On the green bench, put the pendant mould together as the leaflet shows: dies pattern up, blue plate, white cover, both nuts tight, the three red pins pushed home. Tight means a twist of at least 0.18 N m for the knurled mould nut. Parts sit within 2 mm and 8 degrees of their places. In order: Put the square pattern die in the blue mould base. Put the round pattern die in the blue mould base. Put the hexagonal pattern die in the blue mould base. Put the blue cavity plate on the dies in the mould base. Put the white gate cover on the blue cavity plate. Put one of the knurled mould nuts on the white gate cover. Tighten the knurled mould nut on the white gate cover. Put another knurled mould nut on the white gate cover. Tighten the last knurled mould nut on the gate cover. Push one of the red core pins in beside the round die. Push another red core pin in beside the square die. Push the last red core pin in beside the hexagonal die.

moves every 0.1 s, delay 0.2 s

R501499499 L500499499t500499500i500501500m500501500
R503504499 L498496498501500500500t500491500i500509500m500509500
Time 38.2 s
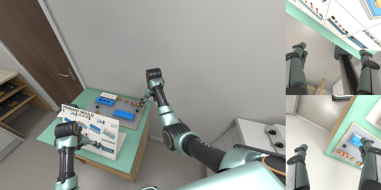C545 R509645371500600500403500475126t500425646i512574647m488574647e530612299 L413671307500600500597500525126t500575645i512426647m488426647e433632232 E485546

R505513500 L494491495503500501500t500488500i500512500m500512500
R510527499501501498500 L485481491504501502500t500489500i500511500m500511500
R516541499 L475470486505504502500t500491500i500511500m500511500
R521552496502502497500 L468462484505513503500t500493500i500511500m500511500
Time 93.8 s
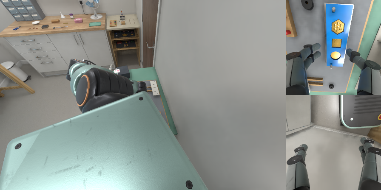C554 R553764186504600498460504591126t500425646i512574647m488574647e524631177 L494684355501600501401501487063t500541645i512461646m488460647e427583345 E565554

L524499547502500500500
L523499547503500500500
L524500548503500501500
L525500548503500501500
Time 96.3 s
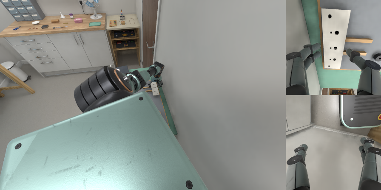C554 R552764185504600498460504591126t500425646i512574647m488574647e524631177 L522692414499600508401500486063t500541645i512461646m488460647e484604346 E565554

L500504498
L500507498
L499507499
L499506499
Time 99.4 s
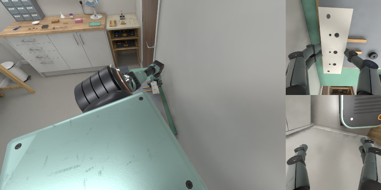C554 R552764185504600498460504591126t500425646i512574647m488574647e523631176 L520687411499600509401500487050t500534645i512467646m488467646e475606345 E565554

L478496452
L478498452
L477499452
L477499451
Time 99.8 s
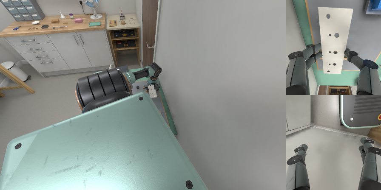C554 R552764185504600498460504591126t500425646i512574647m488574647e524631177 L513682396498600509401500487050t500534645i512467646m488467646e453605343 E565554

L477499451
L478499452
L478499454
L480499458
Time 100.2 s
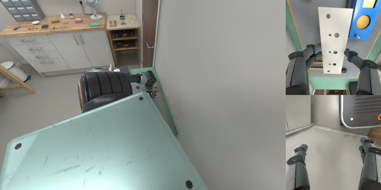C554 R553764185504600498460504591126t500425646i512574647m488574647e524631177 L504682376499600509401500487050t500534645i512467646m488467646e436596342 E565554

L482499462
L486499468
L489499475
L491499481
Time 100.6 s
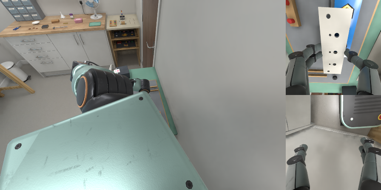C554 R553764186504600498460504591126t500425646i512574647m488574647e524631177 L495683358499600509401500487050t500534645i512467646m488467646e427585343 E565554

L494500487
L496500493
L498500495
hold
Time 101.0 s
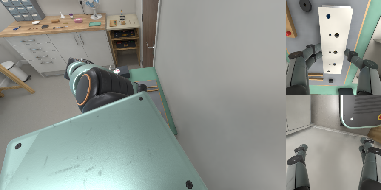C554 R553764186504600498460504591126t500425646i512574647m488574647e524631177 L491683350499600508401500487050t500534645i512467646m488467646e424583342 E565554

hold
hold
hold
hold
L500499499
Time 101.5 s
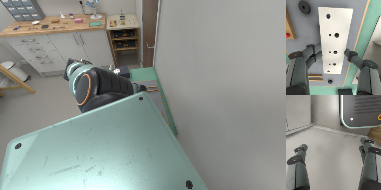C554 R553764185504600498460504591126t500425646i512574647m488574647e524631177 L491683349499600508401500487050t500534645i512467646m488467646e424583342 E565554

L501500499
hold
L500499499
hold
hold
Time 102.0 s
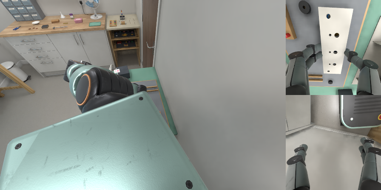C554 R553764186504600498460504591126t500425646i512574647m488574647e524631177 L491683349499600508401500487050t500534645i512467646m488467646e424584341 E565554

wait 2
L499500499
L499502499500500499500
L499503499
L499504499
L500504499
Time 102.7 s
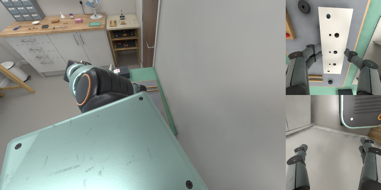C554 R553764185504600498460504591126t500425646i512574647m488574647e524631177 L491684350499600508401500487050t500534645i512467646m488467646e424584341 E565554

L500504498
L501503498
L500503499
L500504499
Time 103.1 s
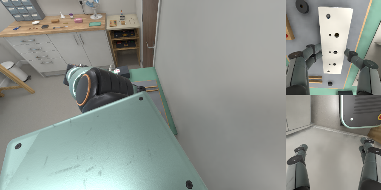C554 R553764185504600498460504591126t500425646i512574647m488574647e524631177 L491686349500600508401501487050t500534645i512467646m488467646e423587338 E565554

L500504499
L500504499
L500504499
L500503499
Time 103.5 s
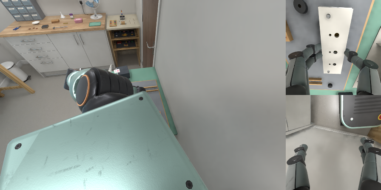C554 R553764185504600498460504591126t500425646i512574647m488574647e524631177 L491688349500600508401501487050t500534645i512467646m488467646e423591335 E565554

hold
L499500499
hold
hold
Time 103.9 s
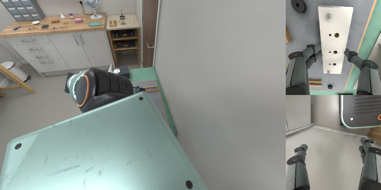C554 R553764186504600498460504591126t500425646i512574647m488574647e524631177 L491690349500600508401501487050t500534645i512467646m488467646e423593333 E565554

L500500499t500484496i500513497m500513497
Lt500494499i500505499m500505499
Lt500501500i500499500m500499500
Lt500502500i500498500m500498500
Lt500503500i500497500m500497500
Lt500503500i500497500m500497500
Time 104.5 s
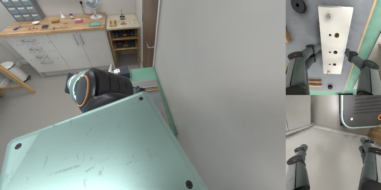C554 R553764186504600498460504591126t500425646i512574647m488574647e524631177 L491690349500600508401501487054t500536645i512465646m488465646e423593333 E565554

hold
Li500498500m500498500
Lt500501500
hold
L500498499
L500492500
L499485502500499500500
L498481515500494500500
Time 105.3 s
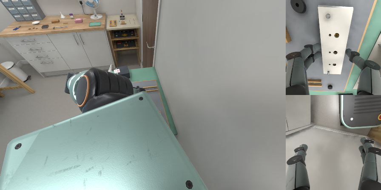C554 R553764186504600498460504591126t500425646i512574647m488574647e524631177 L491690349500600508401501487060t500539645i512462646m488462646e423593333 E565554

L496482530499489500500
L496485541499479500500
L496492544499467500500
L495497544498458500500
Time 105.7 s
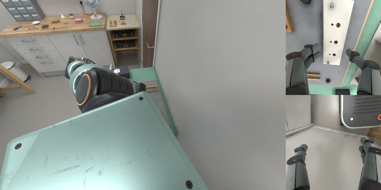C554 R553764186504600498460504591126t500425646i512574647m488574647e524631177 L490683356499600508402501479060t500539645i512462646m488462646e427578347 E565554

L495499542498454499500
L495499539499453499500
L495499535500454499500
L495499535500455499500
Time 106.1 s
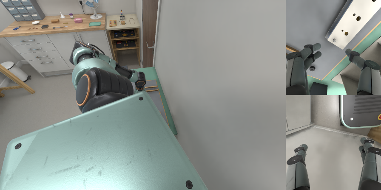C554 R552764185504600498460504591126t500425646i512574647m488574647e524631177 L488682374496600504428500430060t500539645i512462646m488462646e432572353 E565554

L495499536500454498500
L495499538500453498500
L495499540501454498500
L495500543501457499500
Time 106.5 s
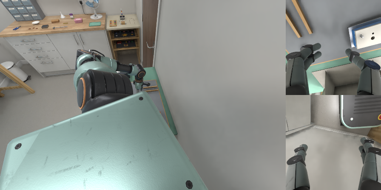C554 R553763185504600498460504591126t500425646i512574647m488574647e524631177 L486682390497600500487499401060t500539645i512462646m488462646e434579352 E565554

L494502548502458499500
L495509543502468499500
L496519531501484500500
L498525518
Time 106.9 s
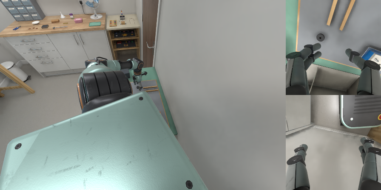C554 R553763185504600498460504591126t500425646i512574647m488574647e524631177 L484682409500600499550499413060t500539645i512462646m488462646e443590350 E565554

L499523507
L499515501
L498508499
hold
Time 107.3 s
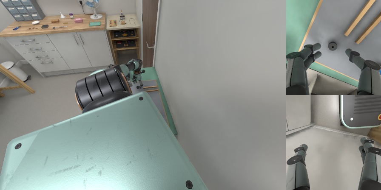C554 R552763185504600498460504591126t500425646i512574647m488574647e524631176 L483691417500600498562498422060t500539645i512462646m488462646e460598350 E565554

hold
hold
L501501499t500497500i500503500m500503500
L501504498501500500500t500488500i500512500m500512500
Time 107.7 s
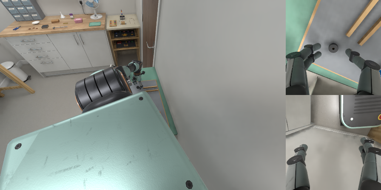C554 R553764185504600498460504591126t500425646i512574647m488574647e524631177 L483694418500600499561499421060t500539645i512462646m488462646e462599350 E565554

L500507498t500497500i500502500m500502500
L499507498501500500500t500488498i500510499m500510499
L500506498t500496500i500505500m500505500
L500504498i500505500m500505500
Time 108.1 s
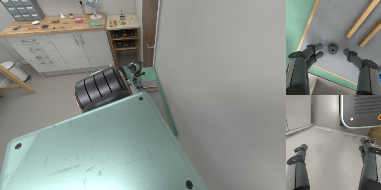C554 R552764185504600498460504591126t500425646i512574647m488574647e524631177 L483696417500600500561500421047t500532645i512468646m488468647e463600350 E565554

L500502498t500499500
L499500499t500487497i500510498m500510498
Lt500478493i500516496m500516496
Lt500482494i500514496
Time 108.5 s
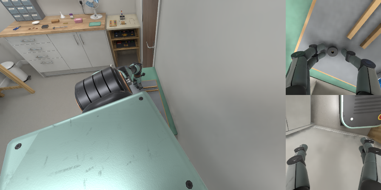C554 R553764185504600498460504591126t500425646i512574647m488574647e524631177 L483698417500600500561500421038t500528645i512473646m488473646e466601350 E565554

Lt500509503i500494502m500494502
Lt500513504i500492502m500492502
Lt500515504i500491502m500491502
Lt500507501i500495501
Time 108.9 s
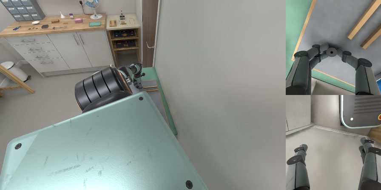C554 R552764185504600498460504591126t500425646i512574647m488574647e524631177 L483698417500600500561500421020t500517642i512480645m488480645e467601350 E565554

Li500499500m500497500
L499499499i500501500m500500501
Lt500497500i500502500m500502500
Lt500493499i500505499m500505499
Lt500489497i500507498m500508498
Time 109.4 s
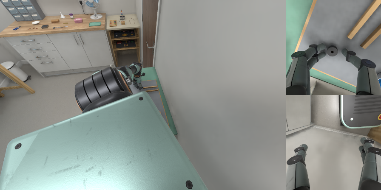C554 R552764185504600498460504591126t500425646i512574647m488574647e524631177 L483698418500600500561500421039t500529645i512473647m488473647e466601350 E565554

L499499499t500501500i500499500m500499500
Lt500504501i500497501m500497501
hold
hold
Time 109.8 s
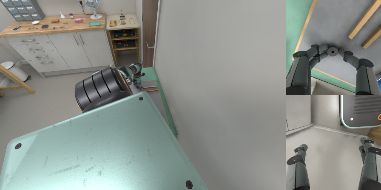C554 R553763185504600498460504591126t500425646i512574647m488574647e524631177 L483698418500600500561500421029t500523644i512477646m488477646e467600350 E565554

Lm500498500
Lt500496500i500504500m500504500
Lt500495500i500505500m500505500
hold
Lt500495500i500505500m500505500
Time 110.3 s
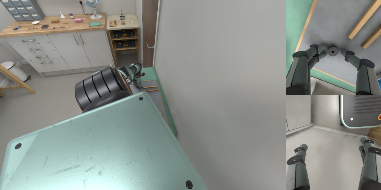C554 R552764185504600498460504591126t500425646i512574647m488574647e524631177 L483698418500600500561500421033t500526645i512475647m488476647e467600350 E565554

Lt500495500i500505500m500505500
Lt500495500
Lt500490497i500508498m500508498
Lt500480491i500515494m500515494
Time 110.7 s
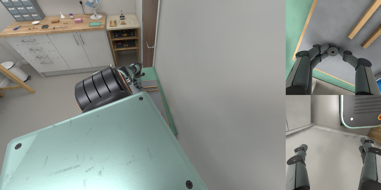C554 R552764185504600498460504591126t500425646i512574647m488574647e524631177 L483698418500600500561500421022t500520646i512481647m488482647e467600350 E565554

Lt500480491i500516494m500515494
Lt500486495i500512496m500511496
Lt500491497i500509497m500507498
Lm500508498
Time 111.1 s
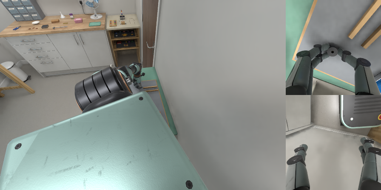C554 R553763185504600498460504591126t500425646i512574647m488574647e524631177 L483698418500600500561500421017t500517645i512483646m488484646e467600350 E565554

Lm500507498
hold
L500498499
L499491499
L499482499
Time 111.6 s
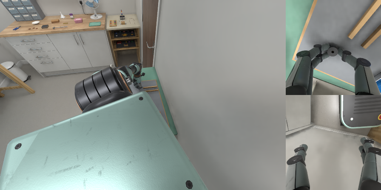C554 R552764185504600498460504591126t500425646i512574647m488574647e524631177 L483698418500600500561500421018t500518645i512483646m488484646e467600350 E565554

L499472495t500491497i500508498
L500466491
L501465485500499500500
L504474472499494499500
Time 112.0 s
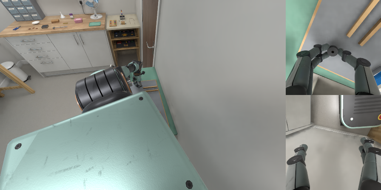C554 R552764185504600498460504591126t500425646i512574647m488574647e524631176 L483692417500600501561501421018t500518645i512483646m488484646e458599349 E565554

L506485459499490499500
L507493449499486500500
L508497444499483500500t500492497i500507497m500506498
L509498443499480499500
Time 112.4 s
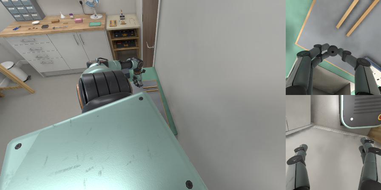C554 R553763185504600498460504591126t500425646i512574647m488574647e524631177 L485682407500600501567501426018t500518645i512483647m488484646e441588350 E565554

L509498443499478499500
L508499443499478499500
L508499442499478500500t500491497i500508498m500507498
L508498442499480500500t500490497
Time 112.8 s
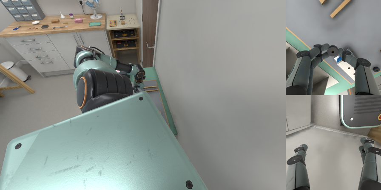C554 R553764185504600498460504591126t500425646i512574647m488574647e524631177 L488681384500600500584500446019t500518645i512483646m488484646e434573353 E565554

L509498444500482500500
L508499445500488500500
L508499448499493499500
L507498453t500492497i500507497m500506498
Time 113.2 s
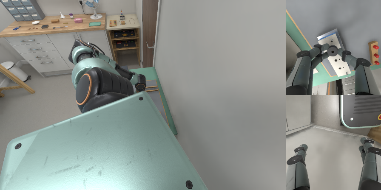C554 R552764185504600498460504591126t500425646i512574647m488574647e524631177 L491681360500600500596500472018t500518645i512482647m488484646e431571352 E565554

L506499459500498500500t500493498i500507498
L505499466t500494498m500505498
L504500473i500506498
L503501482
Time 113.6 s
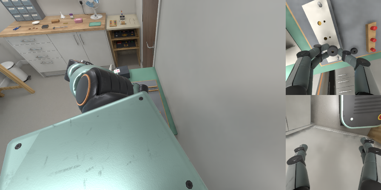C554 R553764186504600498460504591126t500425646i512574647m488574647e524631177 L495681341501600500598499479019t500518645i512482647m488483647e424586339 E565554

L502501487m500504499
L501501493
L500501497
L500500499500499500500
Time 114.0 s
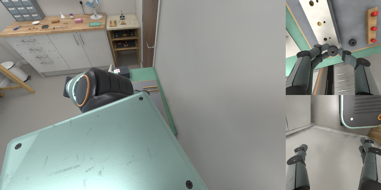C554 R553764186504600498460504591126t500425646i512574647m488574647e524631177 L496681332500600500598500479019t500519646i512483647m488484646e421596329 E565554

L499500499
hold
hold
L501499499
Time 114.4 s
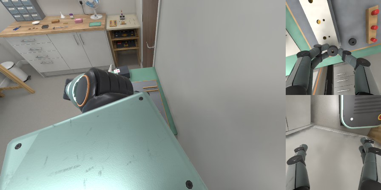C554 R553764186504600498460504591126t500425646i512574647m488574647e524631177 L496682332500600500598500480019t500519646i512482647m488483647e421597327 E565554

L503500499499500501500
hold
hold
hold
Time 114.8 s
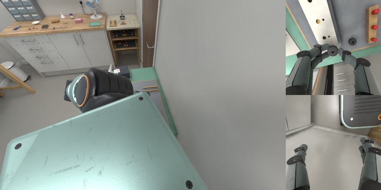C554 R553764186504600498460504591126t500425646i512574647m488574647e524631177 L497682332500600499598500480019t500519646i512482647m488483647e422598326 E565554

L500500500
L500501500
L500502499
L500502499
L500503499
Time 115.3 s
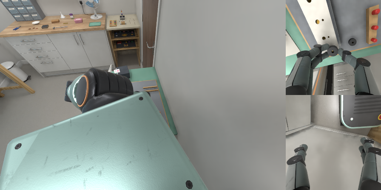C554 R553764186504600498460504591126t500425646i512574647m488574647e524631177 L497682332499600499598500480019t500519646i512482647m488483647e422599326 E565554

L500503499
L500504499500500501500
L500504500
L500503500
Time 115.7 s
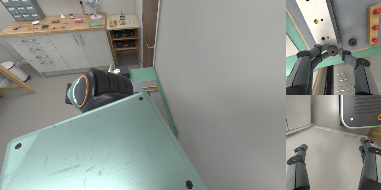C554 R553764186504600498460504591126t500425646i512574647m488574647e524631177 L497684332500600499598500480019t500519646i512482647m488483647e422600324 E565554

hold
L500501500
hold
hold
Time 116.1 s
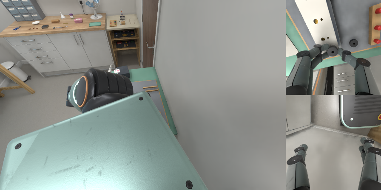C554 R553764186504600498460504591126t500425646i512574647m488574647e524631177 L497685332499600499598501480019t500519646i512482646m488483647e423602322 E565554

L500499500
Lt500493497m500505498
L500500500
hold
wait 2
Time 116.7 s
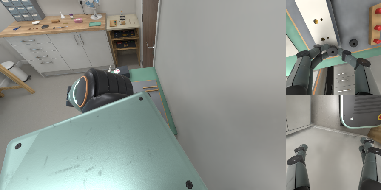C554 R553764186504600498460504591126t500425646i512574647m488574647e524631177 L497685332499600499598501480019t500519645i512483646m488483646e423602322 E565554

L500500500500506499500t500491497i500508498m500507498
L500500500500513499500t500489496i500509497m500508497
L500500499501524499500
L500500499501535499500
L500500499501545499500
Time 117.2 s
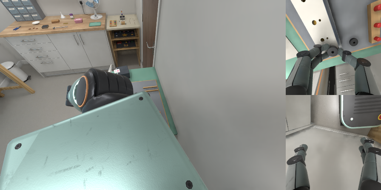C554 R553764186504600498460504591126t500425646i512574647m488574647e524631177 L497685332499600499596500472018t500518645i512483646m488484646e423602323 E565554

L501500499500552499500
L501500499500555500500
L500500499500556500500
L500500499500557500500
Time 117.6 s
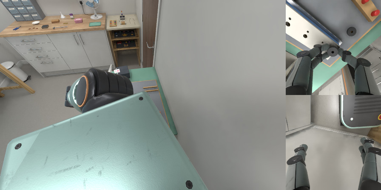C554 R553764186504600498460504591126t500425646i512574647m488574647e524631177 L497685332500600500563500422018t500518645i512483646m488484646e422602322 E565554

L500500499500556500500
L500500499500556500500
L500500499500557499500
L500500499500557500500
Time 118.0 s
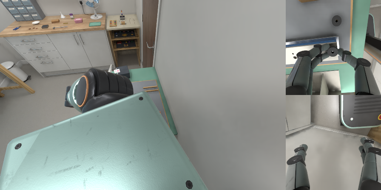C554 R553764186504600498460504591126t500425646i512574647m488574647e524631177 L496685332500600500487500401018t500518645i512483646m488484646e422602321 E565554

L500500499500557500500
L500500499500556500500
L500500499500556500500
L500500499500555500500
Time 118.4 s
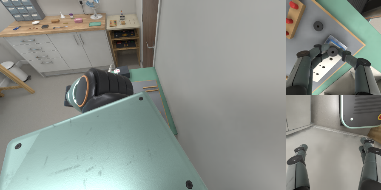C554 R553764186504600498460504591126t500425646i512574647m488574647e524631177 L496685332500600500419500441018t500518645i512483646m488484646e422601322 E565554

L500500500500556500500
L500500500500557500500
L500500499500556501500
L500500499500556501500
